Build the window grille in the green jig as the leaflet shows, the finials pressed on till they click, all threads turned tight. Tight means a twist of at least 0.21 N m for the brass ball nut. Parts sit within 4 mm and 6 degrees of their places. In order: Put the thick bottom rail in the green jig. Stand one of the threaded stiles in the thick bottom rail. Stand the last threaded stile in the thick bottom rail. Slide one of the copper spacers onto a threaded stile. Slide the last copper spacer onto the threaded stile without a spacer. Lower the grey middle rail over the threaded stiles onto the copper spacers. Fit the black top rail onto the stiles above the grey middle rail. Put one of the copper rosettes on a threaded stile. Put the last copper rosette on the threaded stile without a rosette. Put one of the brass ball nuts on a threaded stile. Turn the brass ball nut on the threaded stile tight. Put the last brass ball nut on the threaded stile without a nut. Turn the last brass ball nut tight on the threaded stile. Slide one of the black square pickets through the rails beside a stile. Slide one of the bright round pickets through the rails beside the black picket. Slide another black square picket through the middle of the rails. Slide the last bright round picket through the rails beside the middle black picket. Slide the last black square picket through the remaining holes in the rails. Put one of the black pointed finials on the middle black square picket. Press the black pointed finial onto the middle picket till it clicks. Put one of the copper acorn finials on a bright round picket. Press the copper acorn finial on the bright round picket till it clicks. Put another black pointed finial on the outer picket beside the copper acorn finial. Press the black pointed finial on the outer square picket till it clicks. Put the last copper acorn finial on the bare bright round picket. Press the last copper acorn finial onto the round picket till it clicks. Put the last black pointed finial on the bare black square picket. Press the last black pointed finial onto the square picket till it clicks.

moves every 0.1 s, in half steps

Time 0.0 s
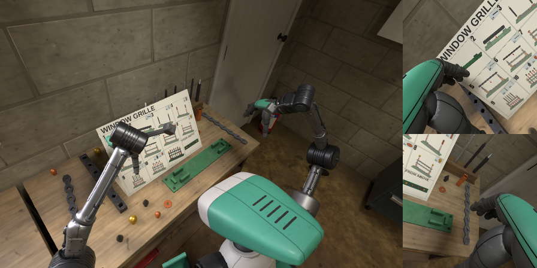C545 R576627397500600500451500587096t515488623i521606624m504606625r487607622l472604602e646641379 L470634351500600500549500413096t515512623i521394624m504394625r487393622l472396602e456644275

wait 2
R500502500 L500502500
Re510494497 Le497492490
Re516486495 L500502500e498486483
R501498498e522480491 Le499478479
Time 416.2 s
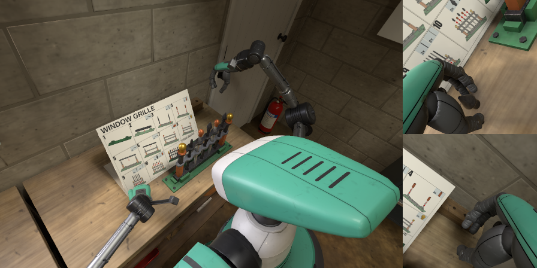C545 R540620438498600499427499568025t515527625i523567625m506567625r490540566l478539560e625624414 L481697343500600501527501404033t515477624i524429625m506430625r490460566l478461560e458636240

hold
hold
Lt500495500i500505500m500505500
hold
Lt500495500i500506500m500505500
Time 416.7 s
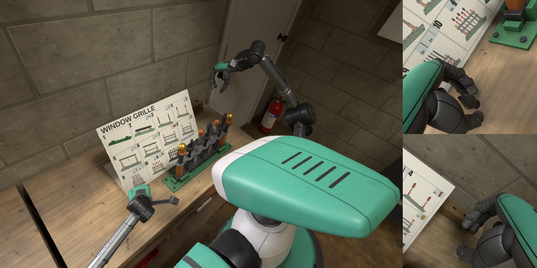C545 R540620438498600499427499568025t515527625i523567625m506567625r490540566l478539560e625624414 L481697343500600501527501404025t515473624i524434626m506434625r490460566l478461560e458636240

Lt500496500i500506500m500505500
Lt500496500i500506500m500505500
Lt500496500i500506500m500505500
Lt500496500i500506500m500505500
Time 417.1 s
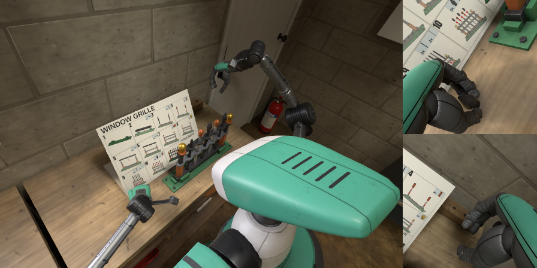C545 R540620438498600499427499568025t515527625i523567625m506567625r490540566l478539560e625624414 L481697343500600501527501404013t516469624i524441626m506440625r490460566l478461560e458636240

Lt499496500i500506500m500505500
Lt499496500i500506500m500505500
Lt500499500i500502500m500501500
Lt501490497i499504498m500503498r500499499l500500499
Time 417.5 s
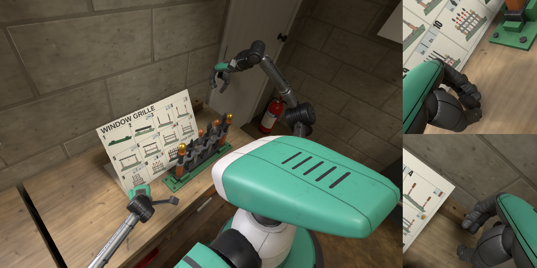C545 R540620438498600499427499568025t515527625i523567625m506567625r490540566l478539560e625624414 L481697343500600501527501404010t515469625i524445626m506442626r490460566l478461560e458636240

Lt502482494i498507496m500507496r500500497l501500497
Lt503477491i497510495m500510494
Lt503480492i497511496r500500497l501499497
Lt503480493m499511495r500500497l501499497
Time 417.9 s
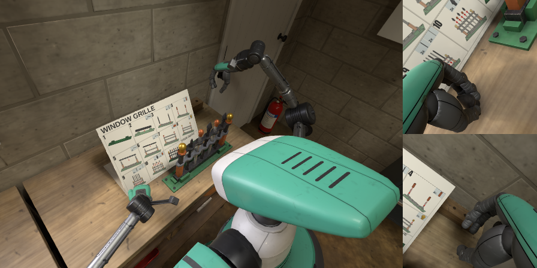C545 R540620438498600499427499568025t515527625i523567625m506567625r490540566l478539560e625624414 L481697343500600501527501404006t515465624i524444626m507443625r491460562l479461556e458636240

hold
Li498512495r499500497l500500498
hold
Lm500510495r500499497l500500498
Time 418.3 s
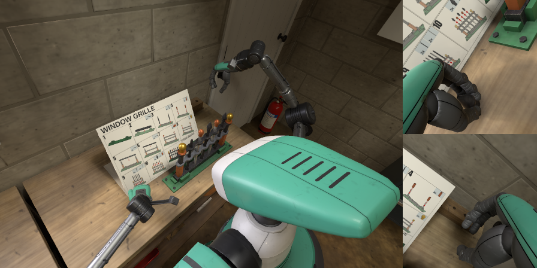C545 R540620438498600499427499568025t515527625i523567625m506567625r490540566l478539560e625624414 L481697343500600501527501404006t515465624i524446625m506444625r490460559l479460554e458636240

Ll501501502
Li497510496
hold
Ll501501502
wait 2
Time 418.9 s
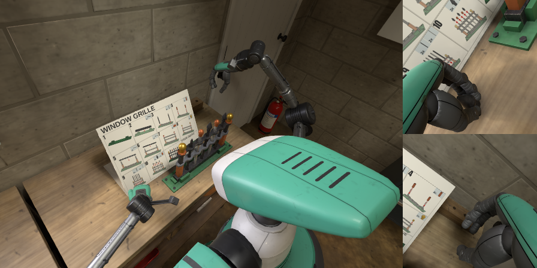C545 R540620438498600499427499568025t515527625i523567625m506567625r490540566l478539560e625624414 L481697343500600501527501404006t515465624i524446625m507443625r491459558l480462557e458636240

hold
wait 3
L498478503
L494456508
L488434521
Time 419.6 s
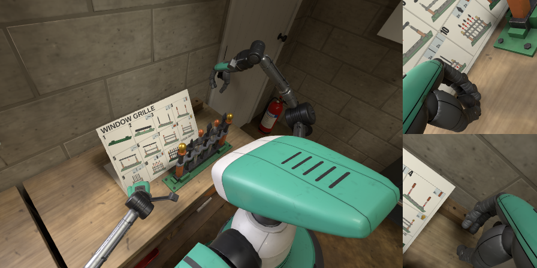C545 R540620438498600499427499568025t515527625i523567625m506567625r490540566l478539560e625624414 L481692344500600501527501404006t515465624i524446625m507443625r491459558l480462557e458635240

L482420534499502502500e491470528
L484406545501502503500e489462538
L494398549502502501500e492456545
L505394549502502501500e494452552
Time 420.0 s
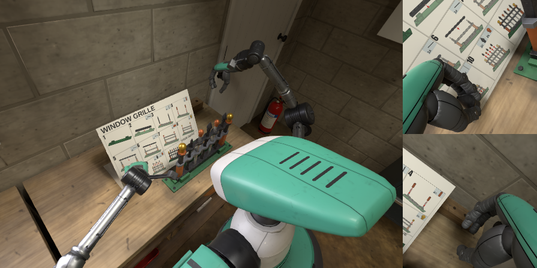C545 R540620439498600498427499568025t515527625i523567625m506567625r490540566l478539560e625624414 L478672354499600502526502403006t515465624i524446625m507443625r491459558l480462557e456628247

L515394549503502502500
L530402549
L539404550
L552410549502500501500
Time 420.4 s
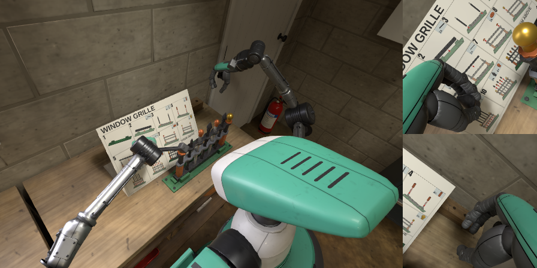C545 R540620438498600499427499568025t515527625i523567625m506567625r490540566l478539560e625624414 L484652364498600503525503403006t515465624i524446625m507443625r491459558l480462557e456618260

L560414547e517444569
L572422548502498504500
L578430549
L586444551
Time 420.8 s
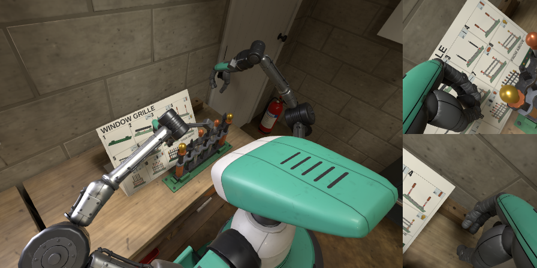C545 R540620438498600499427499568025t515527625i523567625m506567625r490540566l478539560e625624414 L499636374496600504526504403006t515465624i524446625m507443625r491459558l480462557e461606276

L589458550502498501500e543454577
L587486546503498502500e543464569
L575512538e536478558
L549530523
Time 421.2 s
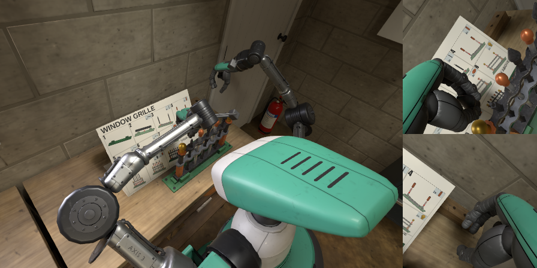C545 R540620438498600499427499568025t515527625i523567625m506567625r490540566l478539560e625624414 L516634384495600505527506404006t515465624i524446625m507443625r491459558l480462557e470599292

L522534510
L506524502
hold
hold
hold
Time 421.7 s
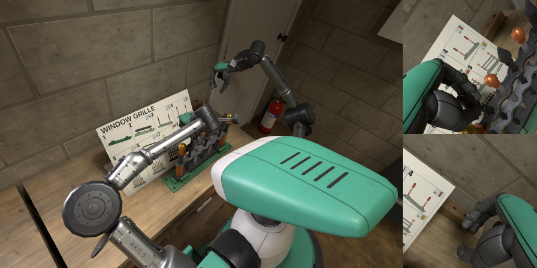C545 R540620438498600499427499568025t515527625i523567625m506567625r490540566l478539560e625624414 L518638384495600505527506404006t515465624i524446625m507443625r491459558l480462557e470600294

L500502500
L500506500
L500508500
L500506500
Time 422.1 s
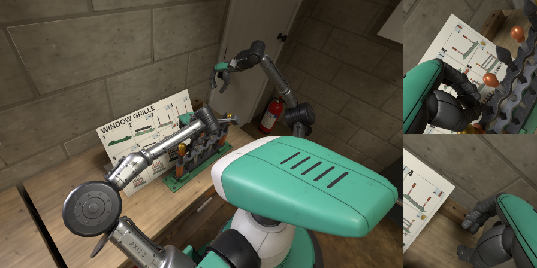C545 R540620438498600499427499568025t515527625i523567625m506567625r490540566l478539560e625624414 L518640384495600505527506404006t515465624i524446625m507443625r491459558l480462557e470600294

L500504500
L501504498
L501504498
L500504500
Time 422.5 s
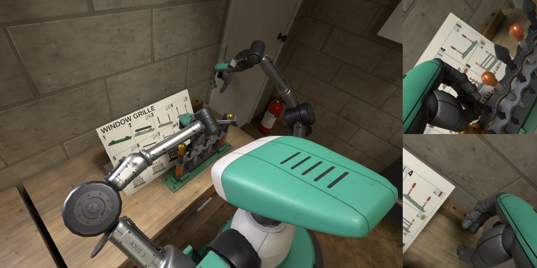C545 R540620438498600499427499568025t515527625i523567625m506567625r490540566l478539560e625624414 L518641384495600505527506404006t515465624i524446625m507443625r491459558l480462557e470601294

L500506500
L500506500
L501506498
L501504498
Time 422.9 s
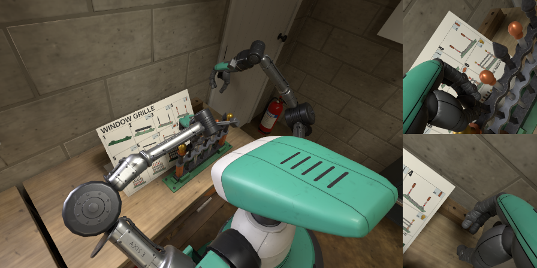C545 R540620438498600499427499568025t515527625i523567625m506567625r490540566l478539560e625624414 L518642384495600505527506404006t515465624i524446625m507443625r491459558l480462557e470601295

L500504500
hold
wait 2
Lt501490497i499505498m500505498l500501501
Lt501500500i500501500m500501500l500500501
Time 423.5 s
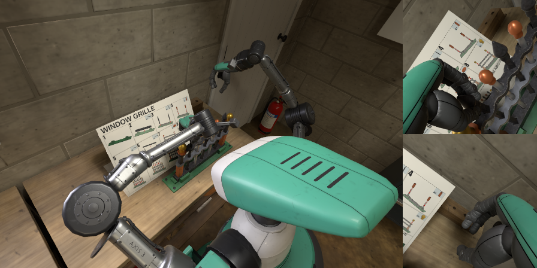C545 R540620438498600499427499568025t515527625i523567625m506567625r490540566l478539560e625624414 L518643384495600505527506404006t515466624i524446625m507443625r491459558l480463557e470602295

Lt500501500i500499500m500499500l500499500
Lt500501500i500498500m500499500l500499499
Lt500501500i500497500m500498500
Lt500502500i500497500m500497500
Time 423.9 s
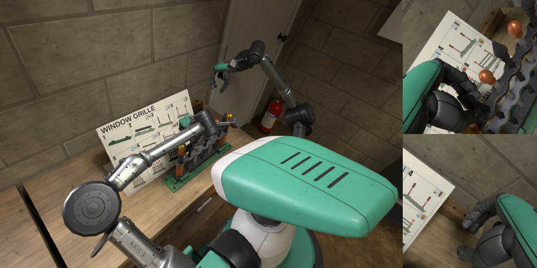C545 R540620438498600499427499568025t515527625i523567625m506567625r490540566l478539560e625624414 L518643385495600505527506404011t515468624i525443626m507441626r491459557l479462556e470602295

Lt500508500i499490500m500491500r500500502l500500501
Lt500507500r500501506
Lt500503500m500495500l500500502
Lr499500503
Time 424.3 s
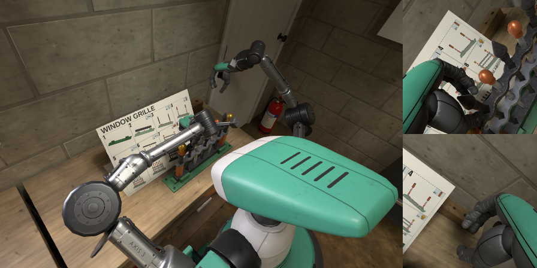C545 R540620438498600499427499568025t515527625i523567625m506567625r490540566l478539560e625624414 L518643385495600505526506404026t515474624i524433625m507433626r491460563l479462558e470602295

L500492500r499500502
L500478500499500497500r500500502l500499501
L499462502498500496500r500500502
L499454502496500495500r500500502
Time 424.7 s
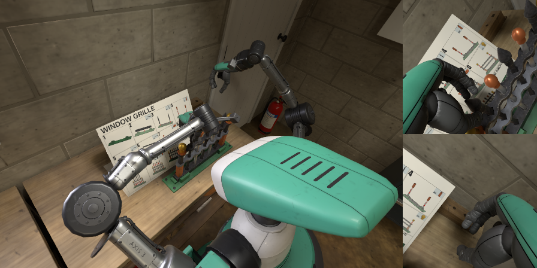C545 R540620438498600499427499568025t515527625i523567625m506567625r490540566l478539560e625624414 L517638385497600504527505404026t515473624i524433625m507433626r490460565l478461559e470601295

L498454506495500497500
L496464509495500497500e511486505
L494476516
L493486524498500496500
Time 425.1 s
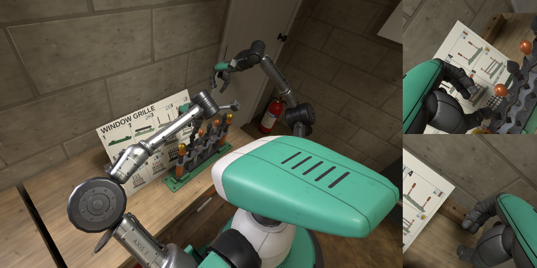C545 R540620438498600499427499568025t515527625i523567625m506567625r490540566l478539560e625624414 L517631387499600501527501404026t515473624i524433625m507433626r490460566l478461559e472598296

L494492523
R500500500
hold
hold
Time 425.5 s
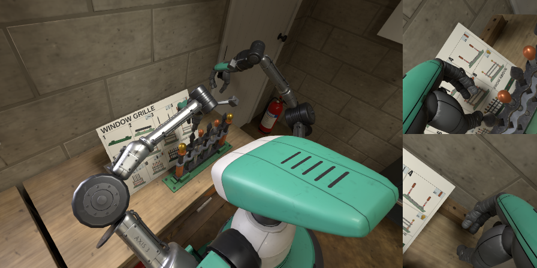C545 R540620438498600498427499568025t515527625i523567625m506567625r490540566l478539560e625624414 L516630390500600500527500404025t515473624i524433625m507433626r490460566l478461559e473599298

hold
hold
L500502500
L502504501498500499500
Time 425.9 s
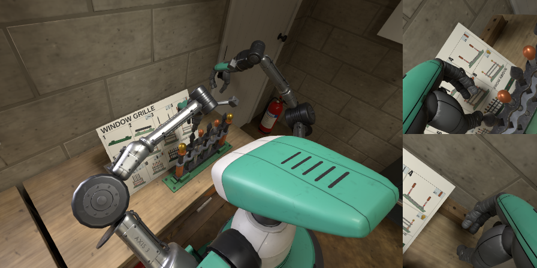C545 R540620438498600498427499568025t515527625i523567625m506567625r490540566l478539560e625624414 L516630390500600501527500404025t515473624i524433625m507433626r490460566l478461559e473599298

L502508501
L501510498
L501512498
L501518496
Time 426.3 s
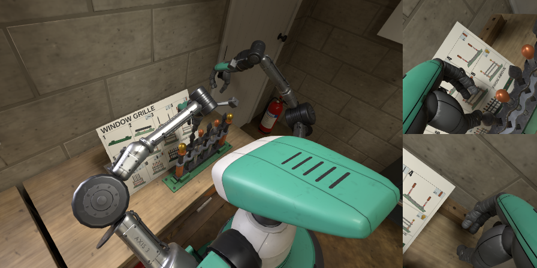C545 R540620438498600499427499568025t515527625i523567625m506567625r490540566l478539560e625624414 L516631389501600500527500404024t515472624i524433625m507433626r490460566l478461559e473599298

L501524496
L499530497
L498532499t500505502
L498534499
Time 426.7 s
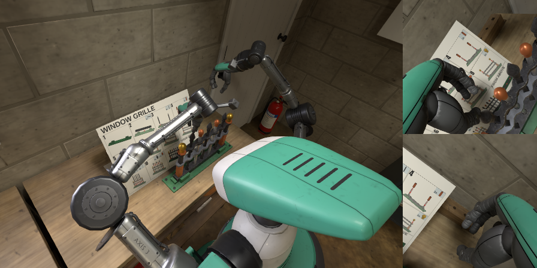C545 R540619438498600499427499568025t515527625i523567625m506567625r490540566l478539560e625624414 L517632388501600500527500404020t515468623i524433625m507433626r490460566l478461559e472600298

Lt500508503
Lt501510503
L498534503t501512503
Lt501513503
Lt501514503
Lt501514503
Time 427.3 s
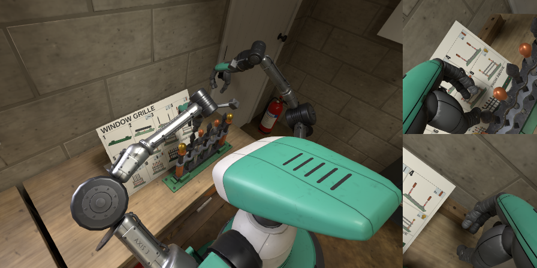C545 R540620438498600499427499568025t515527625i523567625m506567625r490540566l478539560e625624414 L517632388501600500527500404021t515469623i524433625m507433626r490460566l478461559e472600298

Lt500515503
hold
Lt500514503
Lt500514503
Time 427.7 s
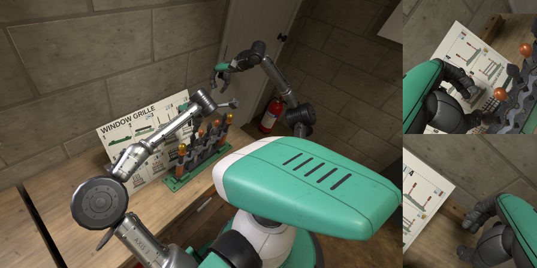C545 R540620438498600499427499568025t515527625i523567625m506567625r490540566l478539560e625624414 L517632388501600500527500404024t515472624i524433625m507433626r490460566l478461559e472600298

L497534501t500517503i500497500m499498500
L496514499t500523502i500492500m499492500
L492490497t499530500i500487500m500487500
L476480486t497532497i500486500m500485500e492490476
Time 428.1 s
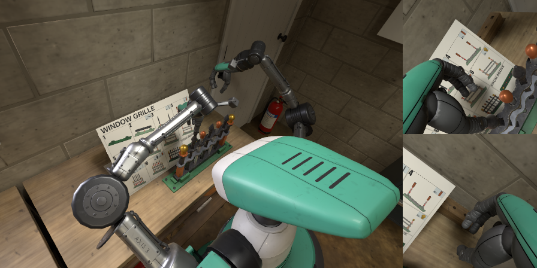C545 R540620438498600498427499568025t515527625i523567625m506567625r490540566l478539560e625624414 L516632388501600498527498404050t516491626i524426626m506426626r490460566l478461559e472600298

L455472470t498509498
L435480454503498502500t499493500
L420486447503498502500t500487501
L410492444502496501500t500490500
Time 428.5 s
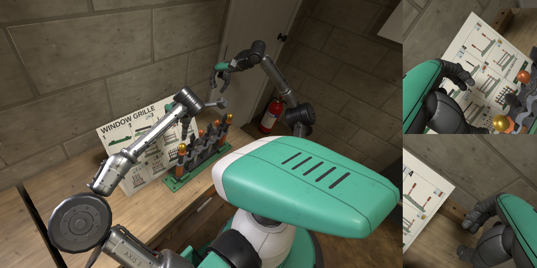C545 R540619438498600499427499568025t515527625i523567625m506567625r490540566l478539560e625624414 L504627380500600501527501404065t515496625i524416626m506416626r490460566l478461559e466601287

L406496442502492501500e466522417
L406500442502488501500e475518418
L409502442502484501500
L410504440502480501500
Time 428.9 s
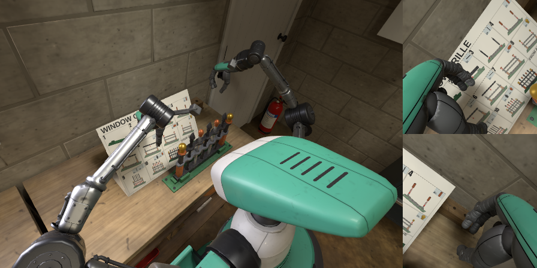C545 R540620438498600499427499568025t515527625i523567625m506567625r490540566l478539560e625624414 L485627368500600503535503406060t515491624i524416626m506415626r490460566l478461559e460606270

L410510440499476502500
L410514440499472502500
L410518440497470501500e498520438
L411520438497468501500e502516439
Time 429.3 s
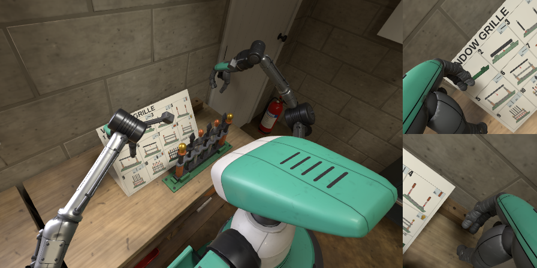C545 R540620438498600498427499568025t515527625i523567625m506567625r490540566l478539560e625624414 L466630355499600502552503415060t515491624i524416626m506415626r490460566l478461559e459611256

L414518438497468501500
L422516441497472501500
L430514446496476499500
L447512457498482499500
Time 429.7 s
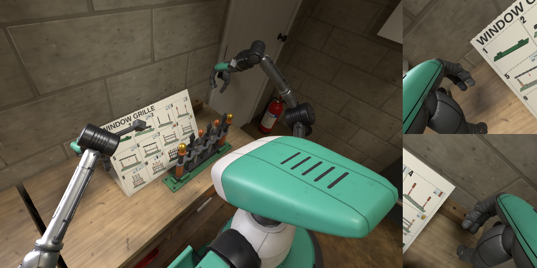C545 R540620438498600499427499568025t515527625i523567625m506567625r490540566l478539560e625624414 L449633343499600501569501427060t515491624i524416626m506415626r490460566l478461559e459616246

L462510470498490499500
L481506482
L493502493499498502500
hold
